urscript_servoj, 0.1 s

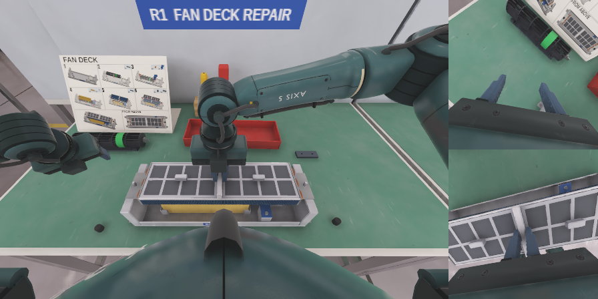R joints 102 14 -100 110 -82 79 -85, 347 11 140, 0 0 -100, 0 -100 0, 12. L joints 104 84 -112 134 -125 79 -94, 401 370 130, 44 24 -86, 52 -86 2, 70. Torso joints 366. Base. Head 0 47. Camera 110 0 494, 68 0 -73, 0 -100 0
servoj([1.7773, 0.2475, -1.7463, 1.9282, -1.4283, 1.3858, -1.4869]) # right
rq_move(228) # right
servoj([1.8110, 1.4617, -1.9481, 2.3363, -2.1792, 1.3715, -1.6328]) # left
rq_move(93) # left
set_torso([0.366])
set_base([0.000, 0.000, 0.0000])
set_head([-0.0015, 0.8214])

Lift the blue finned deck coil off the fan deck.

servoj([1.8136, 0.2512, -1.7188, 1.9178, -1.3828, 1.4127, -1.5024]) # right
rq_move(255) # right
servoj([1.8109, 1.4622, -1.9484, 2.3375, -2.1800, 1.3718, -1.6321]) # left
set_base([0.000, 0.000, -0.0001])
set_head([0.0005, 0.8204])
